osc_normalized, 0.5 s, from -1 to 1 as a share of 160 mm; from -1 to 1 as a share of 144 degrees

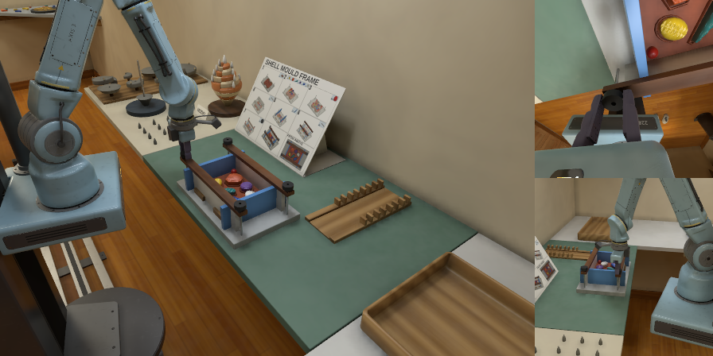R 382 12 118, 0 1 -100, 20 -98 -1, 27. Base. Camera 265 -961 657, 29 78 -55, 94 -35 0

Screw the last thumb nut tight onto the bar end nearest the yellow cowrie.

[-0.038, 0.000, -0.001, -0.003, 0.003, -0.169, 1.00, 0.000, 0.000, 0.000]
